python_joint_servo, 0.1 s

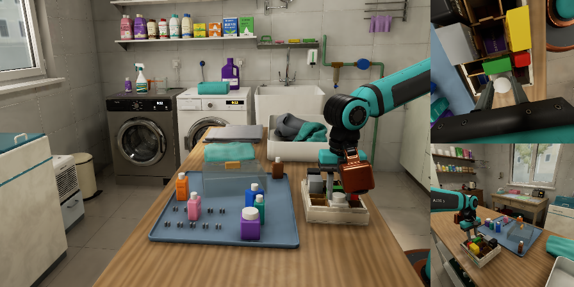R joints -33 -9 116 0 72 -64, 473 268 890, 1 0 -100, -99 -13 -1, 35. Base. Camera 541 1150 1293, 28 -91 -29, -96 -29 -3
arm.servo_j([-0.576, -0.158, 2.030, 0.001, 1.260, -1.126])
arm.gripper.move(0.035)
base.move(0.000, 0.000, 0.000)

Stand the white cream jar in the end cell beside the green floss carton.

arm.servo_j([-0.576, -0.158, 2.031, 0.000, 1.261, -1.126])
arm.gripper.move(0.050)
